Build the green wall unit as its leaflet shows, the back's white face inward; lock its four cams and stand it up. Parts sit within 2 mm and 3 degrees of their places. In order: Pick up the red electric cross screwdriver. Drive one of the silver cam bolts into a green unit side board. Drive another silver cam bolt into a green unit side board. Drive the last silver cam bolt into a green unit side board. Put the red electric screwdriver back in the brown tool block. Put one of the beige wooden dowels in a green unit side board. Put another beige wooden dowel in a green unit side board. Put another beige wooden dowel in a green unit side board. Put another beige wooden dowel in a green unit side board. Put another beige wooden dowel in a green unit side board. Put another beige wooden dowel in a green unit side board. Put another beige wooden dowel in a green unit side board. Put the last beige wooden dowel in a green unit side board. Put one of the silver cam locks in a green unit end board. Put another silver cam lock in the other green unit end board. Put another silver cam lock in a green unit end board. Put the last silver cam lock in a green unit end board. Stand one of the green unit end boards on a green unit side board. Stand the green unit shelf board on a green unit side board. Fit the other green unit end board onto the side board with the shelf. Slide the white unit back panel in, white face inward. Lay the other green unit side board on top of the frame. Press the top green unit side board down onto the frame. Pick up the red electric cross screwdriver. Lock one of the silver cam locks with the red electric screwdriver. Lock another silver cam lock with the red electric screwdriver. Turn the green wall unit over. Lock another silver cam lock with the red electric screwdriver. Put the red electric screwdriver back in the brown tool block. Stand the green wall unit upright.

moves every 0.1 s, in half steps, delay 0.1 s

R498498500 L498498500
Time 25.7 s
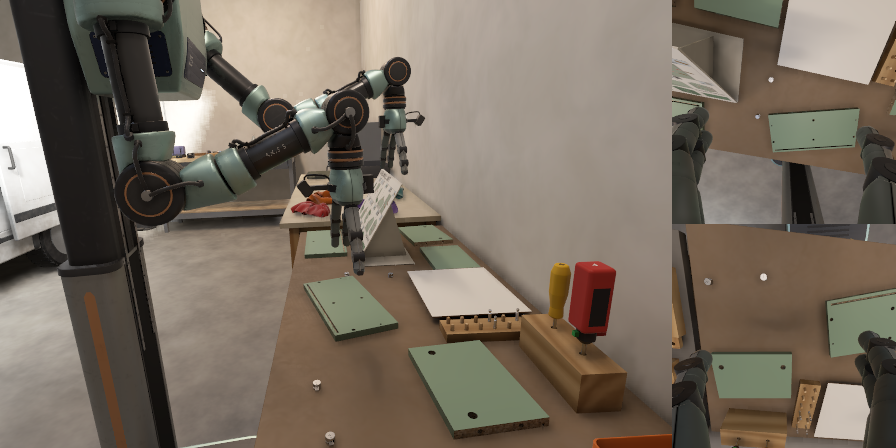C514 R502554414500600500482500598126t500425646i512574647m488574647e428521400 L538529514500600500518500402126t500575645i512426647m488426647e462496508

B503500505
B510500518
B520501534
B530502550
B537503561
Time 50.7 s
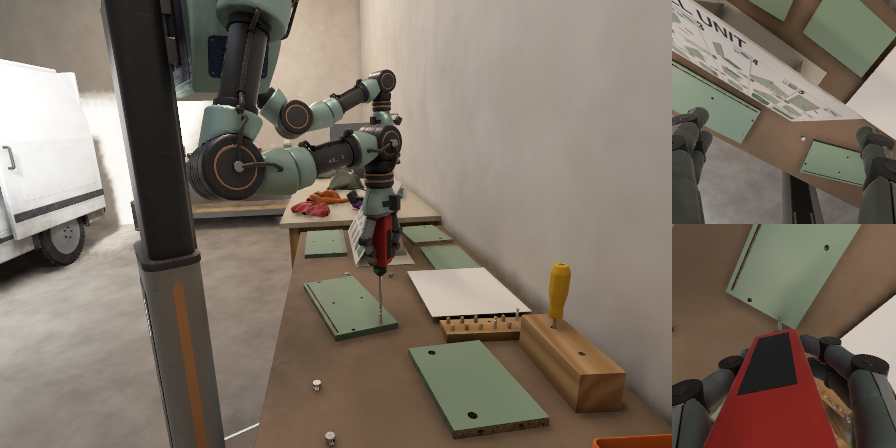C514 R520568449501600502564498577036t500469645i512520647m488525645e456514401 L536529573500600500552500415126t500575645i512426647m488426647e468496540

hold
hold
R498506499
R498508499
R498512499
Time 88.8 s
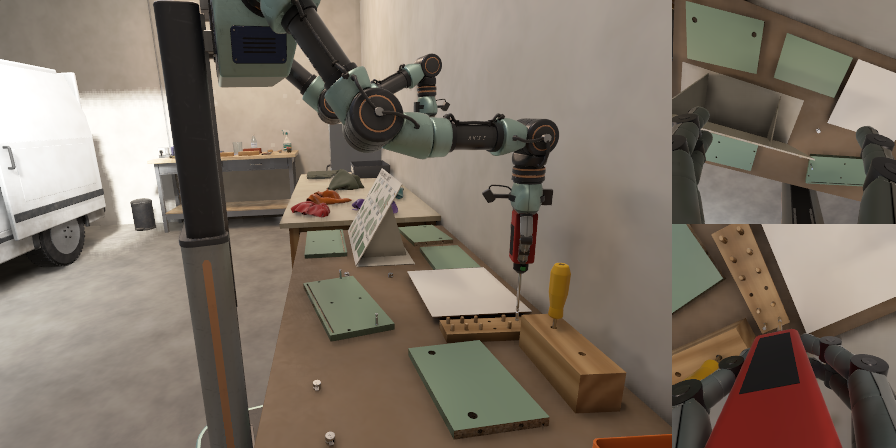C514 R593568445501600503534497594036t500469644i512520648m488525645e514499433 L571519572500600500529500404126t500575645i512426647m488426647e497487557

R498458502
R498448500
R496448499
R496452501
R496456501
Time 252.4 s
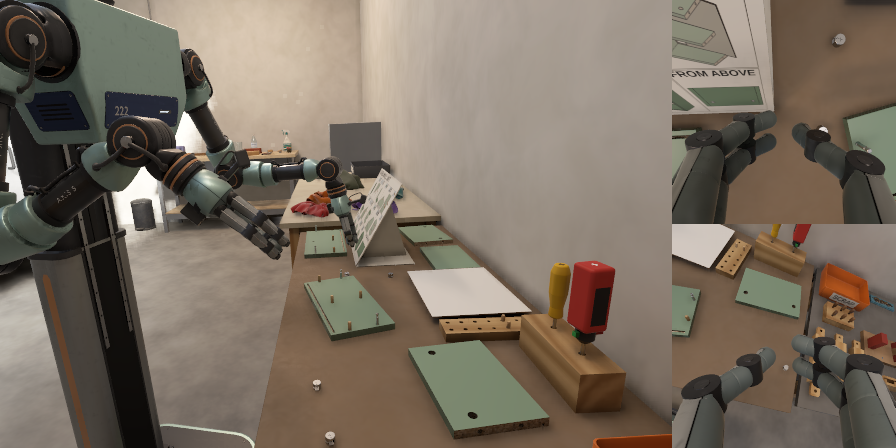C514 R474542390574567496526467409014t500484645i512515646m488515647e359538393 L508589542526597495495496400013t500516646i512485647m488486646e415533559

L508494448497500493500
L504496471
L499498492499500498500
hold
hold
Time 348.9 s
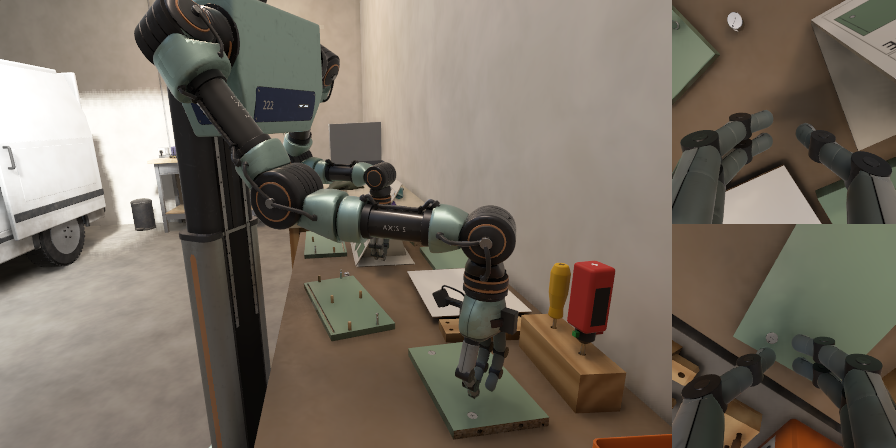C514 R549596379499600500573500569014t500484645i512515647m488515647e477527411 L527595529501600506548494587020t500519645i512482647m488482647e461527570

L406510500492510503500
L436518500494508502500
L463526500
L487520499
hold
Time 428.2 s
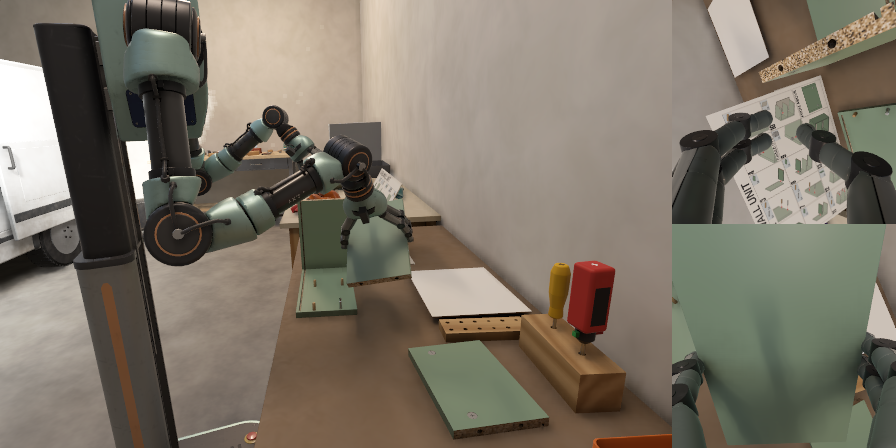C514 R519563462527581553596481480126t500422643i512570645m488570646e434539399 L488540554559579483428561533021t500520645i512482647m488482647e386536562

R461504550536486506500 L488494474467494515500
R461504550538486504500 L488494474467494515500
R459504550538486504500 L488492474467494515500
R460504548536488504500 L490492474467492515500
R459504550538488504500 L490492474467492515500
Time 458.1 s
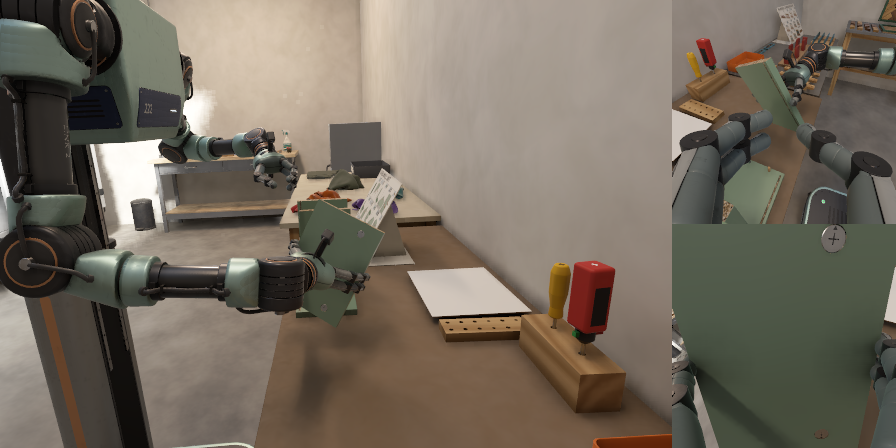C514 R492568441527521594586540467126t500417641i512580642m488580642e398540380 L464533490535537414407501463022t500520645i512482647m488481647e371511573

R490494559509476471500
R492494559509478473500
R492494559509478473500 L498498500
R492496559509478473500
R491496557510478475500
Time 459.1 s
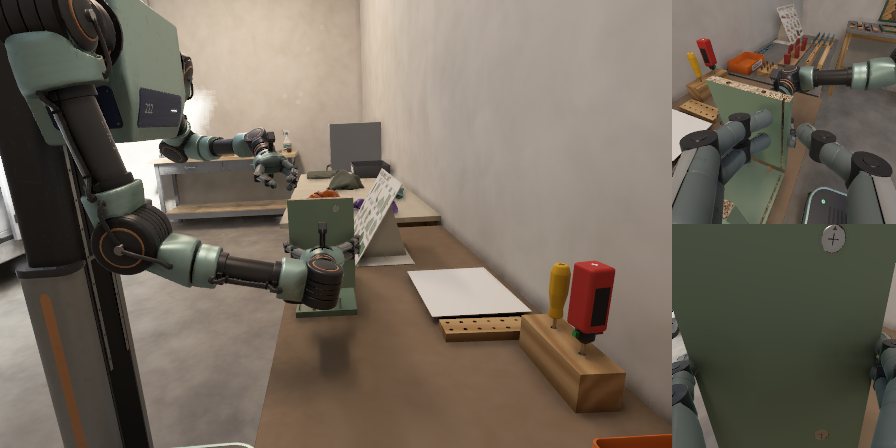C514 R488567469497500600600501503126t500417641i512580642m488580642e415540402 L464533490535537414407501463022t500520645i512482647m488481647e371510574

hold
hold
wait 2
R499500494 L498498496
hold
hold
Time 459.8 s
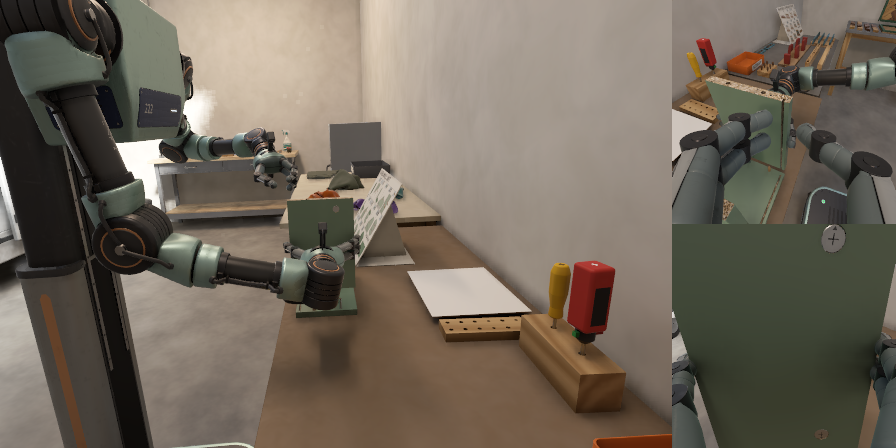C514 R488568468498500600600501502126t500417641i512580642m488580642e415540402 L464533490535537414407501463022t500520645i512482647m488481647e371511573

R498496498
hold
R498498498
R498508498
R498518498
R498514500
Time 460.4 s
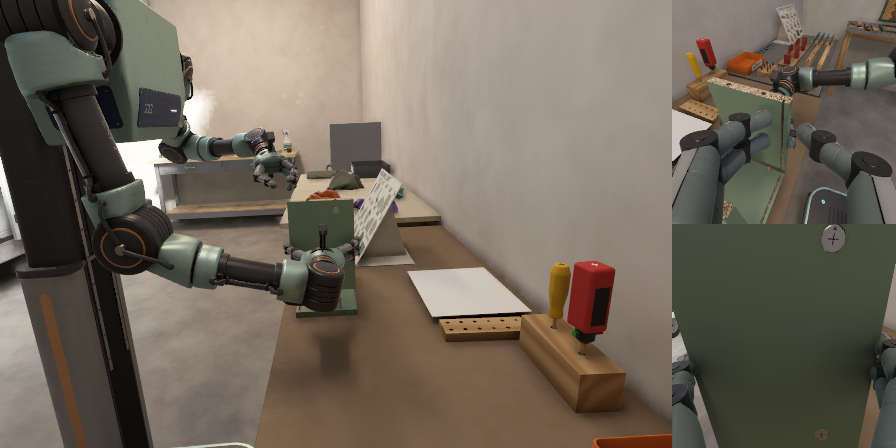C514 R488568468498500600600501502126t500417641i512580642m488580642e416540402 L464533490535537414407501463022t500520645i512482647m488481647e371511573

R498504500
hold
hold
hold
hold
R500502498 L506500477
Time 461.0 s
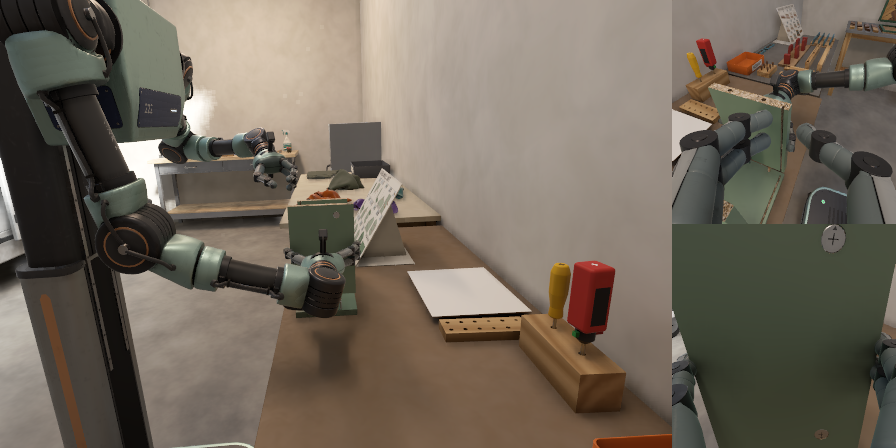C514 R488571468498500600600501502126t500417641i512580642m488580642e417540402 L464533490535537414407501463022t500520645i512482647m488481647e371511573

R500508498 L514504458
R500510496502500498500 L521504446
R499510494 L523504444502500502500
R500508496 L525506441
R500504498 L521512444
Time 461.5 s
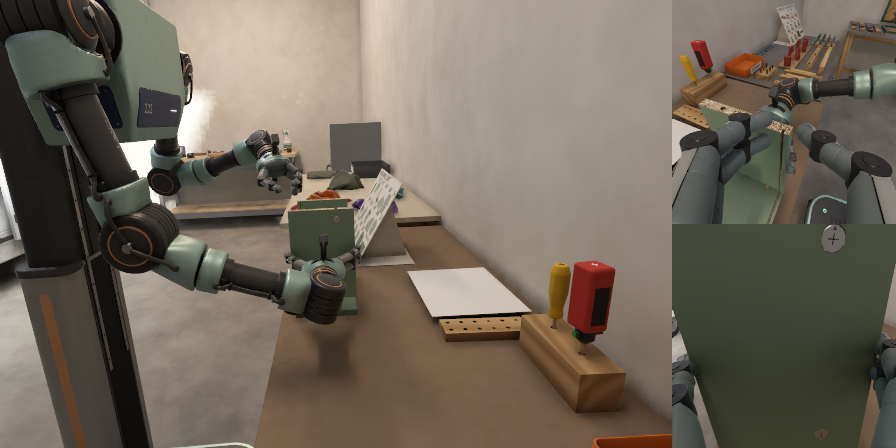C514 R489574468498500600600500502126t500417641i512580642m488580642e418540402 L469535478535537414407500462022t500520645i512482647m488481647e372532544

L517516450
L514518458
L511516469
L504510484
hold
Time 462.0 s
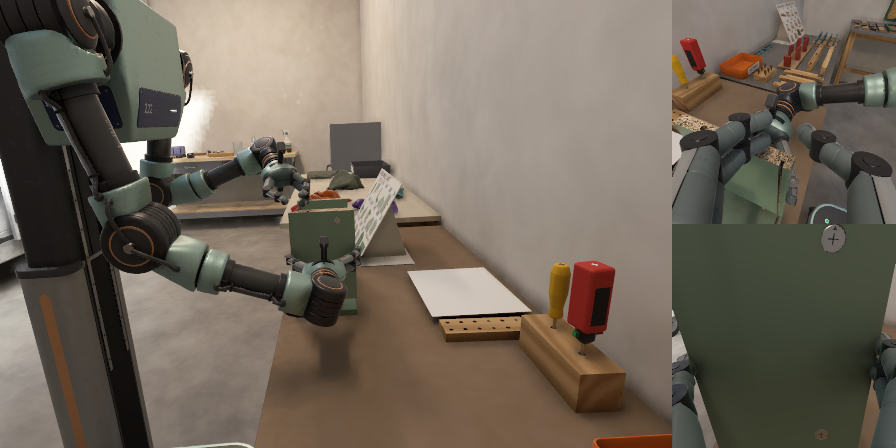C514 R489574468498500600600500502126t500417641i512580642m488580642e419539402 L473539467535537414407500463022t500520645i512482647m488481647e376540512

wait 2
R498496500
hold
R498496500
R498496502
L498498500
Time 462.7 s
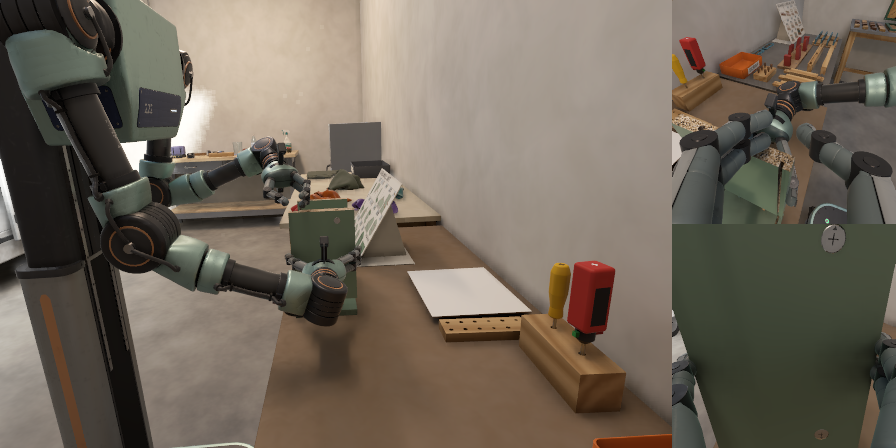C514 R489574468498500600600500502126t500417641i512580642m488580642e419539402 L473540467535538414407500463022t500520645i512482647m488481647e377540511

hold
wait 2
R498502500
R498506500
R498508500
R498506498
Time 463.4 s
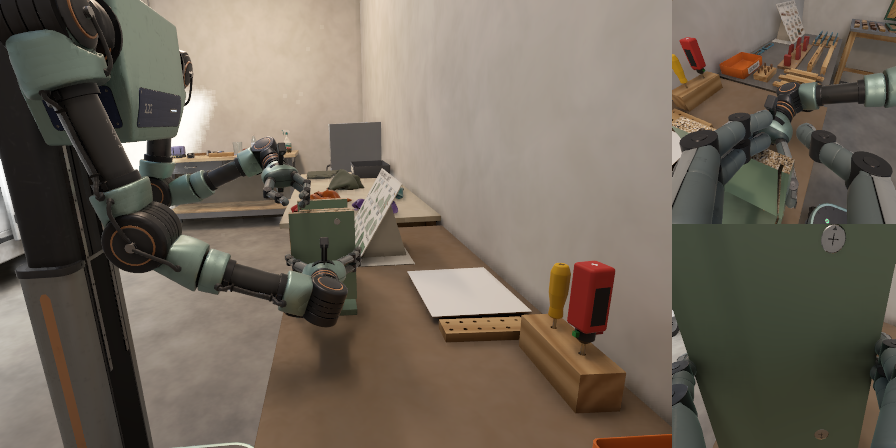C514 R489575468498500600600500502126t500417641i512580642m488580642e420539402 L473540467535538414407500463022t500520645i512482647m488481647e377540511

R498506498
R498508500
R498508500
R498506500
R498504500
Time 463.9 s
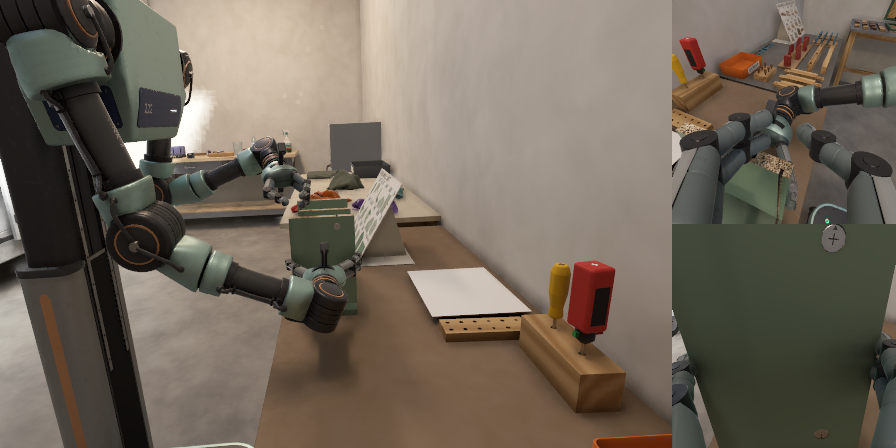C514 R489578468498499600600500502126t500417641i512580642m488580642e421539402 L473540467535538414407500463022t500520645i512482647m488481647e377540511

hold
hold
L498502500
L498516500
L498530500
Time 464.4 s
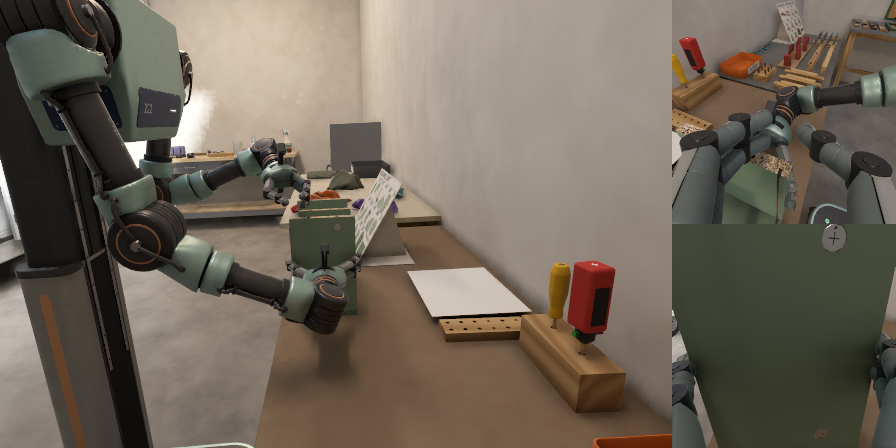C514 R489578468498499600600500502126t500417641i512580642m488580642e422539402 L473540467535538414407500463022t500520645i512482647m488481647e377540511

R498506500 L498532500
R498512500 L498528500
R498518500 L498526500
R496522500 L500524502
R498524500500500500500 L498526502500500502500
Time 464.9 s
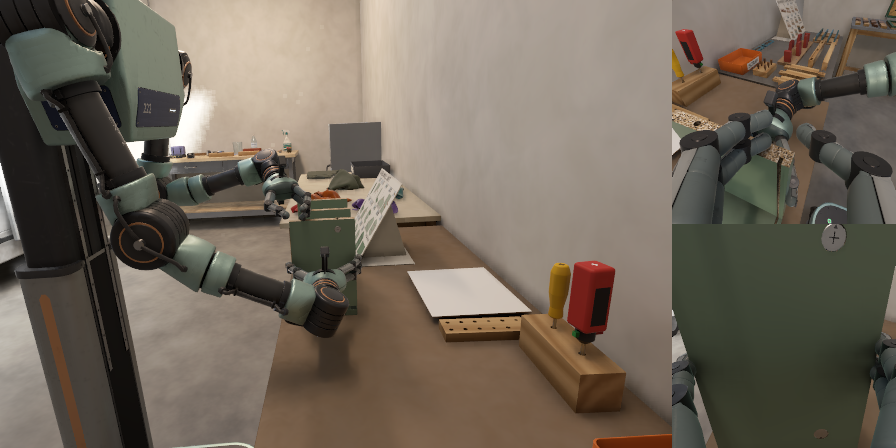C514 R489580468498499600600500502126t500417641i512580642m488580642e423538402 L473548467535537414407501463021t500520645i512482647m488481647e375539511

R498524500 L498532502
R498520500 L500534502m500499500
L500536502
L498534502
Lm500496502
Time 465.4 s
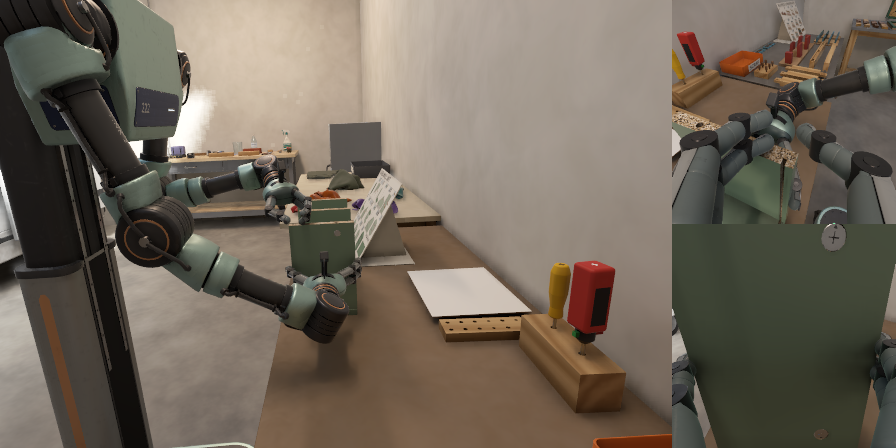C514 R489582468498498600600499502126t500417641i512580642m488580642e426537402 L473550466536535414407503462020t500520645i512482647m488484645e374539511

Lm500496503
Lm500496503
Lm500495503
Lm500495503
Rt500526509i500479508m500477508
R500508500t500509504i500493503m500493503 Lm500494503
R500504500t500499500i500501500m500501500 Lm500494504
R500502500t500498499i500502499m500502499 Lm500493504
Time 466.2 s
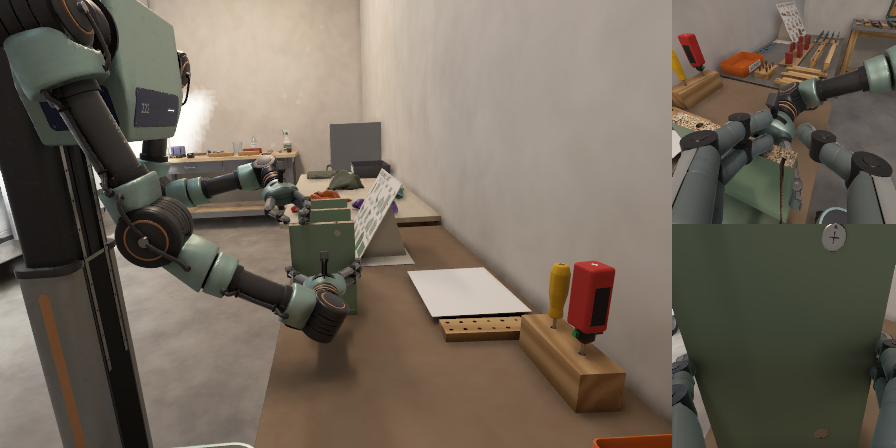C514 R489582468498499600600499502126t500416640i512581642m488581642e426538402 L473550467536535414407504462021t500520645i512482647m488483645e374539511

R500498500t500497498i500503498m500503498 L498530502
Rt500497497i500503497m500503497 L498516502
R500498500t500490492i500510492m500511492 L498500502m500491503
Rt500493494 L498484502
R500498496t500495496i500506496m500506496 L498468504m500492502
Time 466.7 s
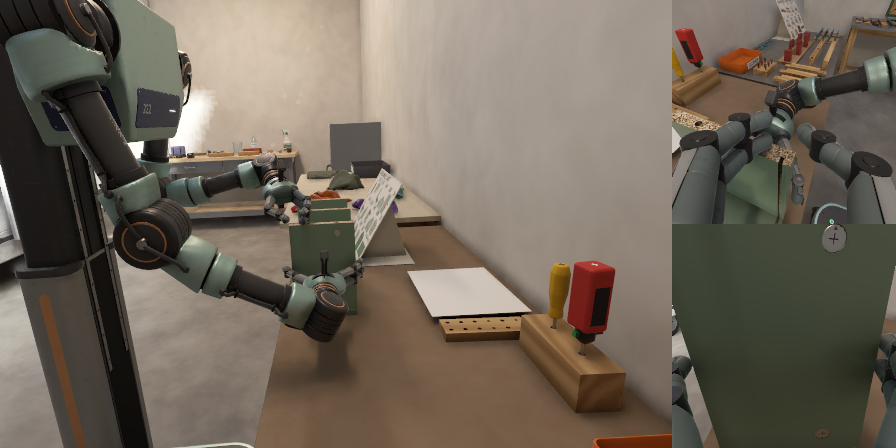C514 R489582468498499600600500502126t500409635i512588637m488589637e425538402 L473549467535537414407501463022t500520645i512482647m488481648e374539512

R500498476t500500499i500501499m500501499 L492450517m500499500
R499498452t500504503i500496503m500496503 L485442528m500504498
R502496438498502502500t500511509i500488509m500488509 L483446528m500506498
R507490431499506508500t500510507 L488460521t500504500i500496500m500501498
R518478418498510516500t500512508i500488508m500487508 L493476511t500510500i500490500m500492499
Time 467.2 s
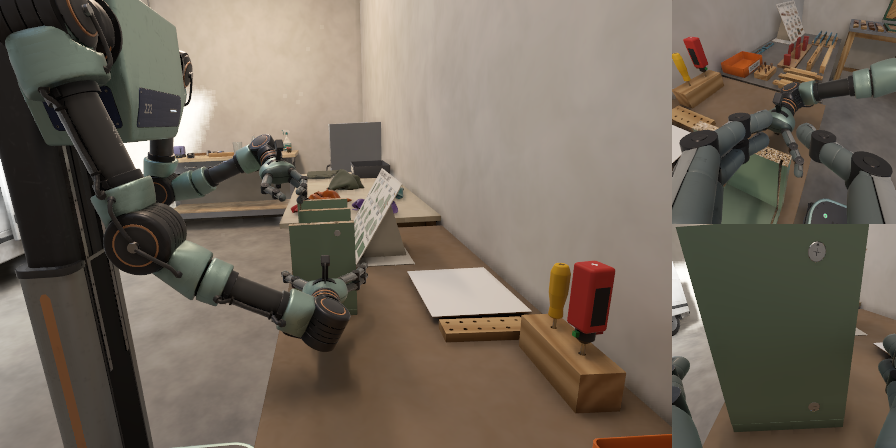C514 R490581458499500600600502501126t500412638i512587639m488587639e423539397 L471537472535538414407500463022t500520645i512482647m488480647e375539522

R525470407496514524500t500514506i500486506m500486506 Li500490500
R529464403495516529500t500510505i500486504m500486504
R527464403495518529500t500508503i500489503 L498500498m500497500
R527462405495520529500t500504501i500489501m500488501
R527462405493520529500t500504500i500488500m500487500
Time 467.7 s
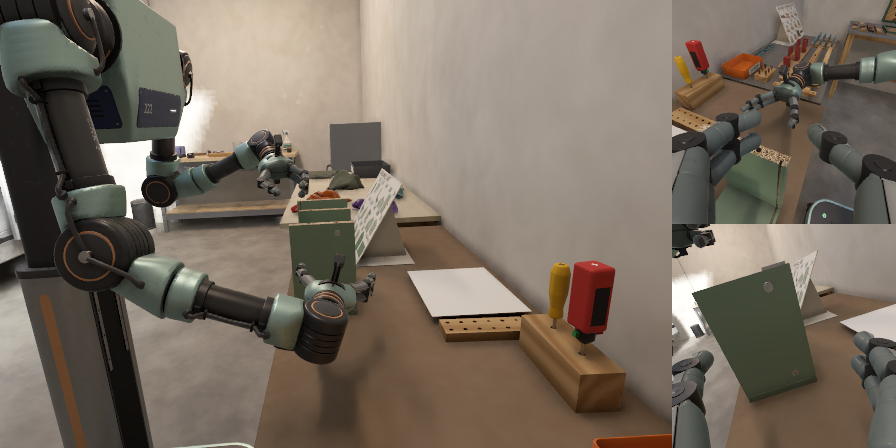C514 R497573433512506599596525487124t500427646i512569647m488569646e417539381 L470535473535538414407500463041t500530645i512472647m488471647e375538527

R527462405493518529500t500506500i500489500m500488500
R529460403493520529500t500510500i500489500m500488500
R529460403493520529500t500511500i500488500m500488500
R527460407493520529500t500510500i500488500m500488500
R525460407493520527500t500508500i500489500m500488500
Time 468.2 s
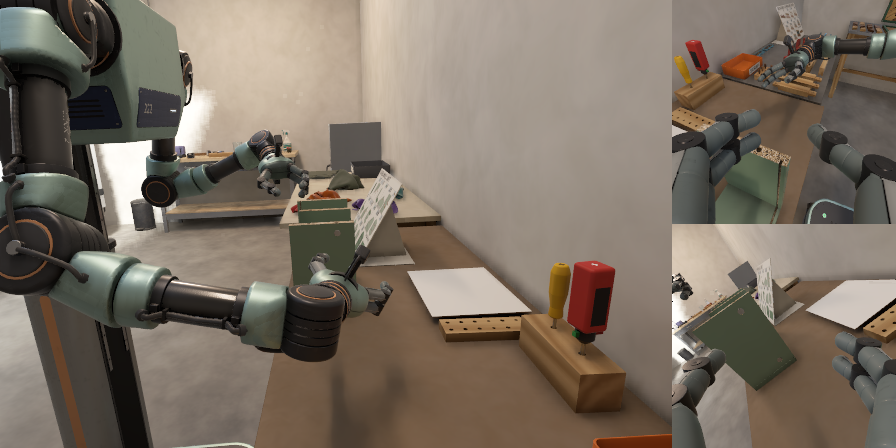C514 R505563407526518595582548468094t500439646i512551647m488550646e413532360 L470535473535538414407500463042t500530645i512471647m488471647e375538527

R524460409493520527500t500508500i500488500m500488500
R519468426492518523500t500509500i500488500m500488500
R515476448496512516500t500510500i500488500m500488500
R507486473499506508500t500510500i500488500m500488500
Rt500510500i500488500m500488500
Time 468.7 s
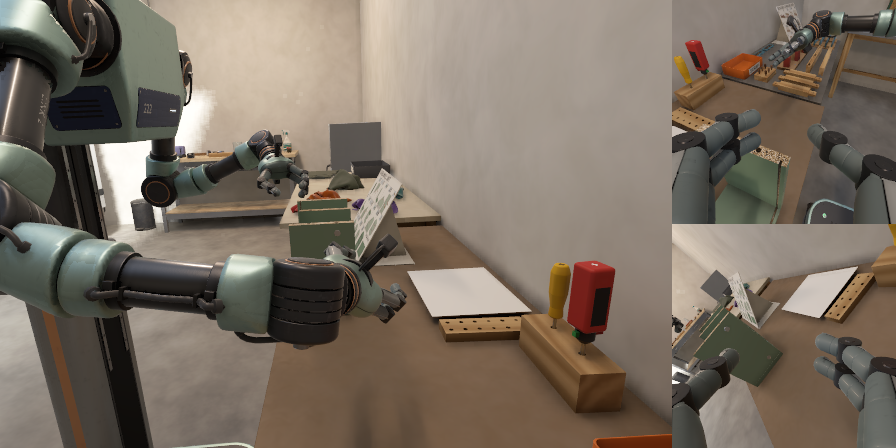C514 R510555387535529589565561455065t500452646i512534647m488533647e412522344 L470535473535538414407500463042t500530645i512471647m488471647e375538527

Rt500510500i500489500m500494500
Rt500511500i500494500m500495500
Rt500512500i500496500m500496500
Rt500512500
Rt500503500i500498500m500499500 L498500504
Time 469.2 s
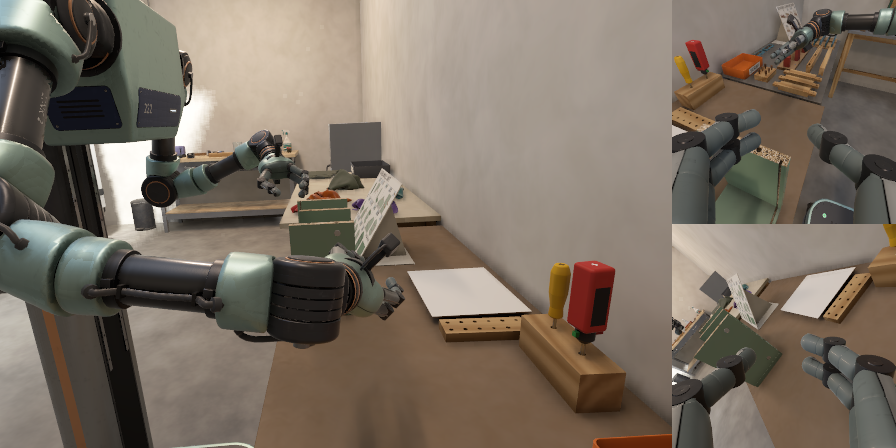C514 R510555387535530589565561454038t500468646i512523647m488523647e412521343 L470535473535538414407500463042t500530645i512471647m488471647e375538527

R496500502t500508497i500493498m500492498
Rt500505500i500499500m500499500 L498500504
Rt500509498i500495499m500495499
R498498502t500515496i500491497m500491497
Rt500501500i500501500m500501500
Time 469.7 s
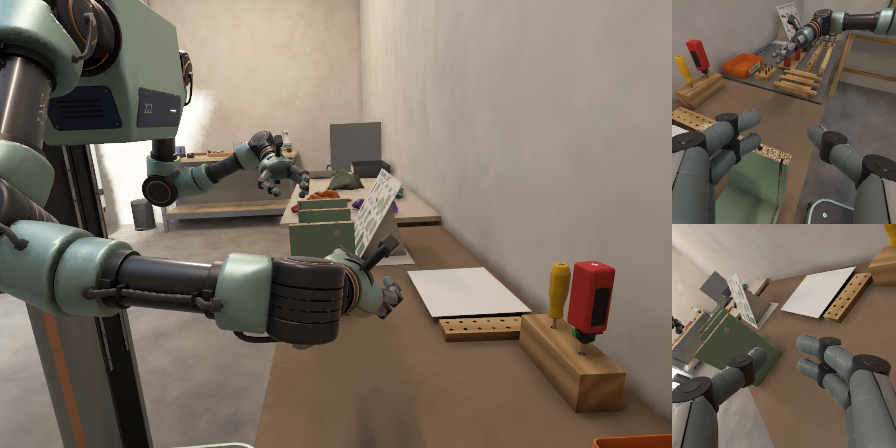C514 R510555387535530589565561454023t500478645i512518646m488519646e412521343 L471535474535538414407500463042t500530645i512471647m488471647e375538528

Rt500497501i500505501m500505501 B501502501
B503507503
B507516506
Rt500498501 B511525510
B515533513
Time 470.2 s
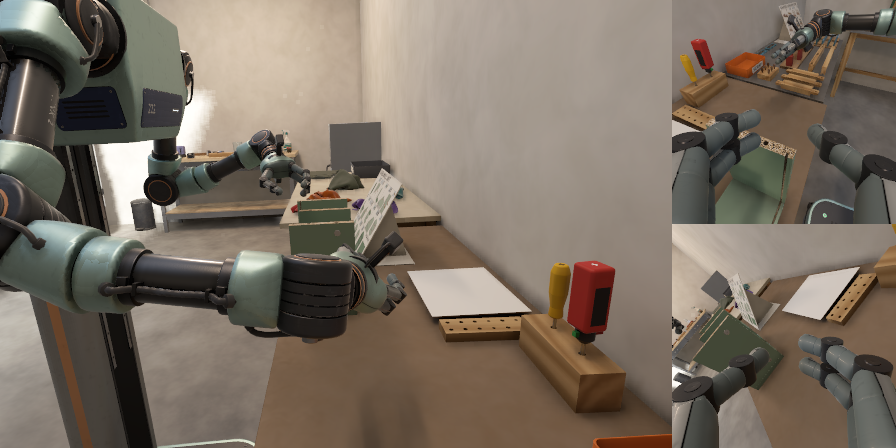C514 R512555392534529589565561455026t500478645i512521646m488521646e414522347 L472535478536538415408500461042t500530645i512471647m488471647e375538531

B517539516
B520547519
B523553522
B525557524
B526561525
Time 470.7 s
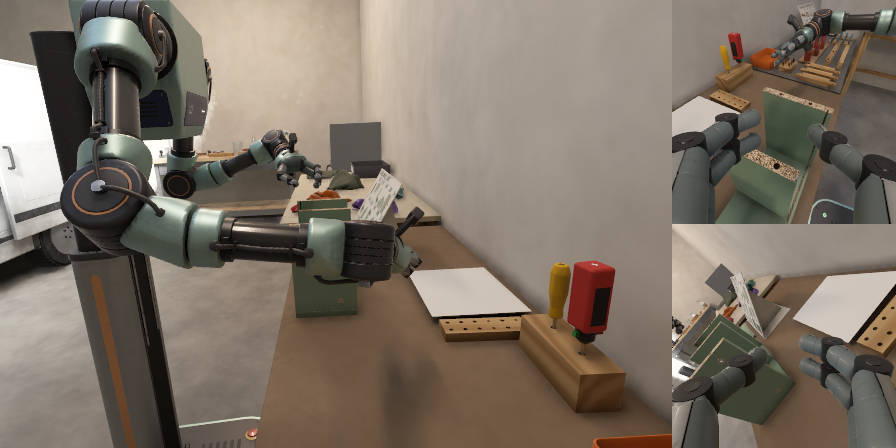C514 R525555426528529592568561460028t500477646i512521647m488522646e429522372 L478535509541538417411500455042t500530645i512471647m488471647e378538554

B527564526
B527564526
B528565527
B527564527
B527564526
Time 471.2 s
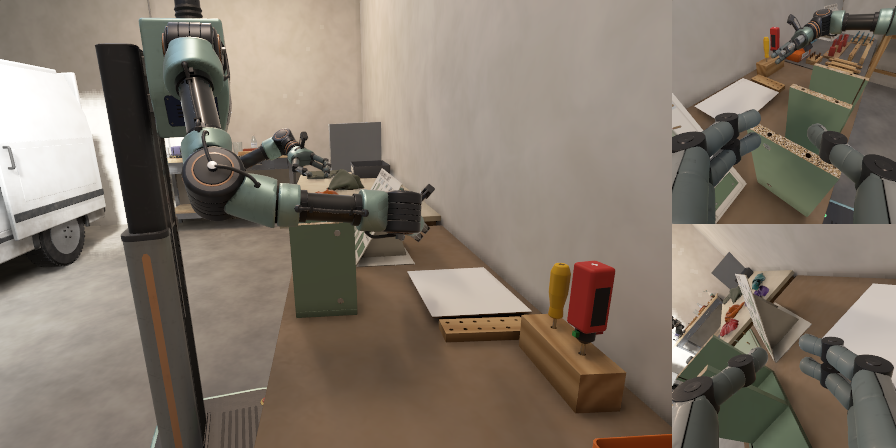C514 R538555476519529594572561467028t500477646i512521647m488522646e448522412 L484535554549538422415500447042t500530645i512471647m488471647e380538588

B525558524
B524555523
B522551521
B519544518
B516537515
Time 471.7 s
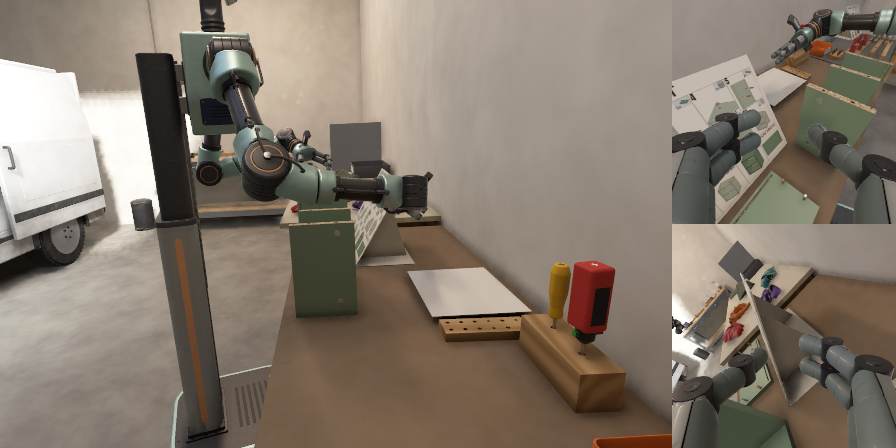C514 R546555521511530595574561473028t500477646i512521647m488522646e462521450 L485536594556537426420500440042t500530645i512471647m488471647e378538619

B513530512
B509521509
B506513506
hold
hold
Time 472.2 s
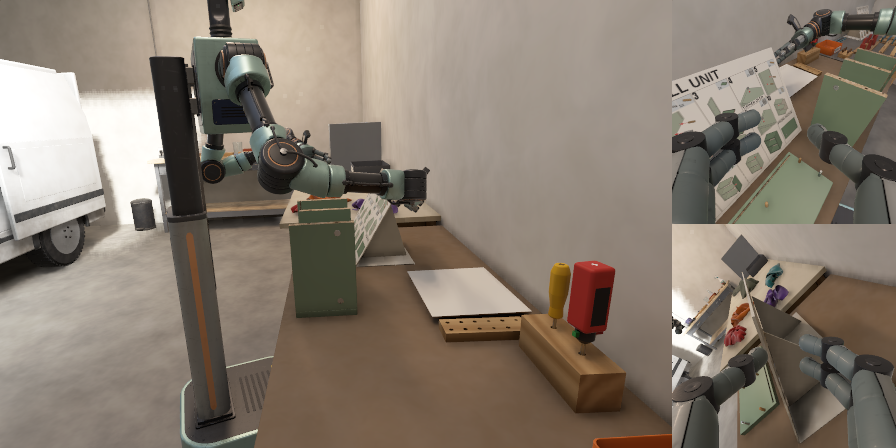C514 R548555539507530595575561475028t500477646i512521647m488522646e467521468 L484536611558537428422500437042t500530645i512471647m488471647e377538634

hold
hold
hold
hold
hold
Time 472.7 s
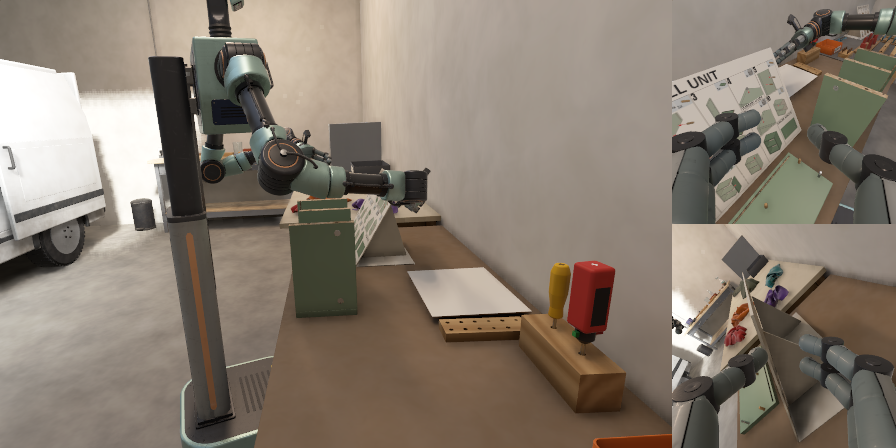C514 R548555538507530595575561475028t500477646i512521647m488522646e467522468 L485535609558538428422500437042t500530645i512471647m488471647e377538634

hold
hold
R497508483499508506500
R499518467497516514500
R498524453498522520500
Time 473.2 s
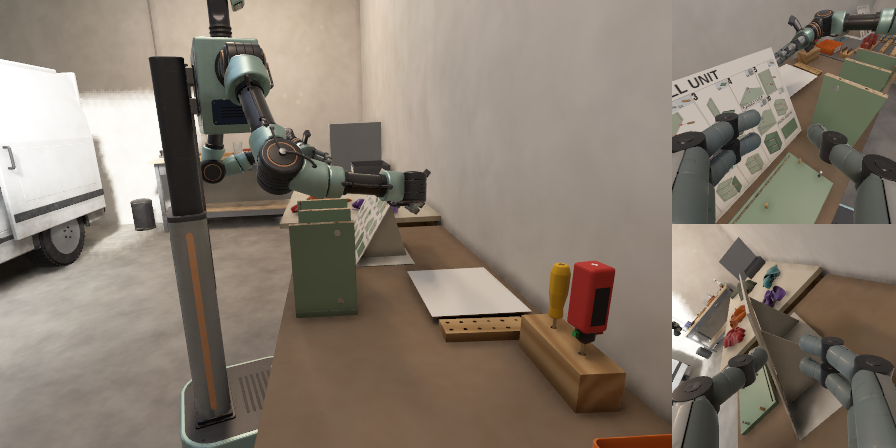C514 R548557536510530595572563472028t500477646i512521647m488522646e466521467 L485535610558538428422500437042t500530645i512471647m488471647e377538634

R497528444497524524500
R498532440497526524500
R498534438495528524500
R498532440495528524500
R498530440497528524500
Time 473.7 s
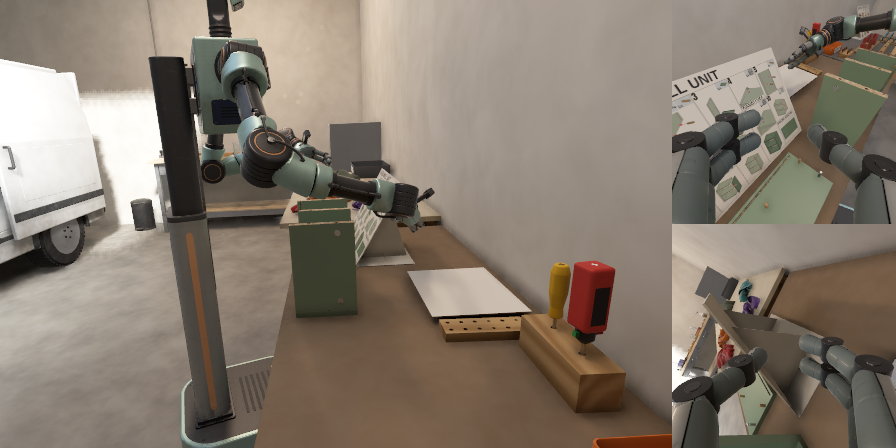C514 R548566521524537590549575456028t500477646i512521647m488522646e461515459 L485535610558538428422500437042t500530645i512471647m488471647e377538634

R498530442497528524500
R496532440495528524500
R496530442495528524500
R496530440497530524500
R496530440497530524500
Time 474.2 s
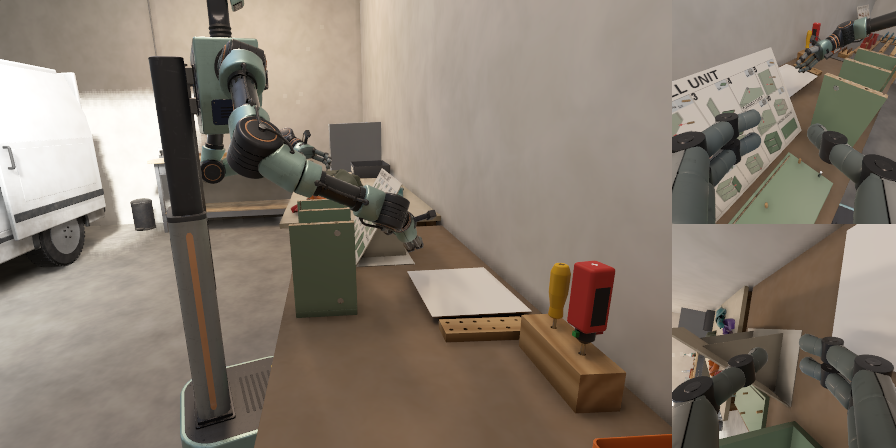C514 R548575505537546580518582445028t500477646i512521647m488522646e457509452 L485535610558538428422500437042t500530645i512471647m488471647e377538634

R496530440496528522500
R496530440496528522500
R496530440498530522500
R496528442498530522500
R496528440496530522500
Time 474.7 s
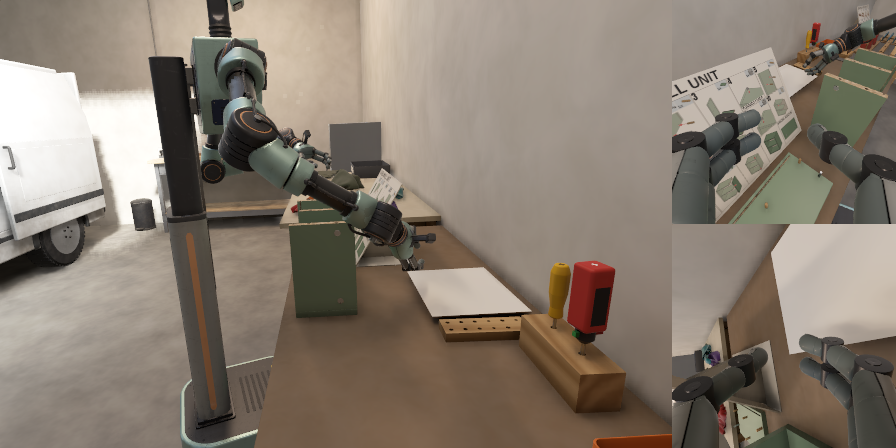C514 R547584488547557568485581443028t500477646i512521647m488522646e455505449 L485535610558538428422500437042t500530645i512471647m488471647e377538634

R494528440496532520500
R494528440496532520500
R494528440496530520500
R495528446496528518500
R496532462498522512500
